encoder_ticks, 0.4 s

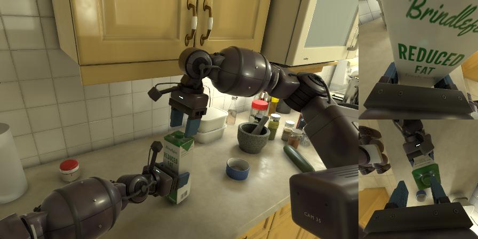R joints 137 55 -75 94 -64 94 156, 646 -25 284, 2 12 -99, 99 11 3, 52. L joints 106 65 -82 114 -63 4 -30, 670 -23 108, 24 -94 -25, -97 -25 0, 68. Torso joints 125. Camera 214 293 553, 74 -52 -42, -55 -83 5
3604,2669,1199,3114,1320,3122,3825,52,3252,2783,1121,3348,1334,2095,1711,68,125

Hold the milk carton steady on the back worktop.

3644,2650,1137,3082,1332,3158,3897,52,3296,2791,1036,3387,1322,2027,1726,62,126
